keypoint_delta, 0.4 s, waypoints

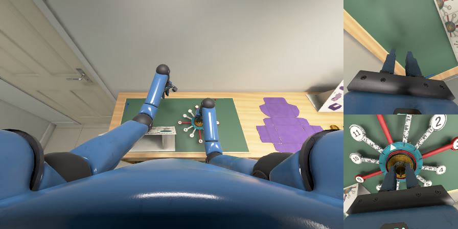R 214 791 373, 0 100 0, 98 0 -20, 25. L -50 680 524, 0 100 0, -75 0 -66, 28. Base. Head 0 62. Camera 871, 0 88 47, 100 0 0

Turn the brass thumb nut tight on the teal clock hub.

R499500499525500498476500503 L500500500 B500500500 E497499
